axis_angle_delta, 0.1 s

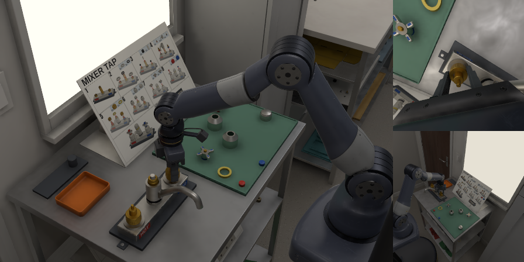R 525 214 921, 0 0 -100, -82 57 0, 40. Base. Camera -145 928 1917, 48 -59 -65, -77 -64 1

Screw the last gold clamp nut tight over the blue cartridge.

position: 0.0 0.0 0.0; rotation: 0.01 -0.02 -1.00 0.5; gripper: 5.2
base: 0.0 0.0 0.0
